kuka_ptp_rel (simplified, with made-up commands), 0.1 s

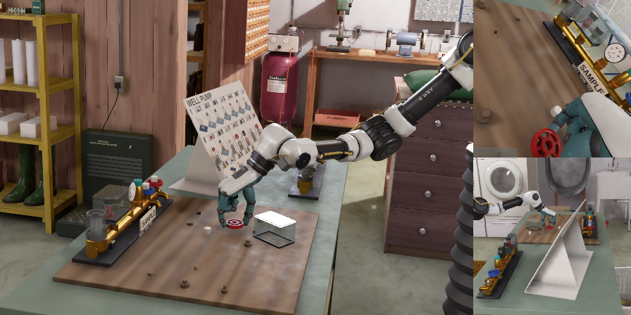R joints 14 38 78 21 -60 26, 491 -542 918, 0 0 -100, 87 -50 0, 23, tips 15 20 124, 15 72 125, 7 44 71, -10 40 63, -21 39 57. Torso joints 446. Base. Camera 1521 373 1482, -72 -64 -28, -67 74 4

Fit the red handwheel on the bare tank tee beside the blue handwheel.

PTP_REL {A1 0.07, A2 1.15, A3 2.12, A4 0.82, A5 -2.09, A6 0.69}
GRIP(8.7)
SET_middle({middle_x 0.0, middle_y 0.0, middle_z -1.0})
SET_ring({ring_x 0.1, ring_y -0.4, ring_z -0.9})
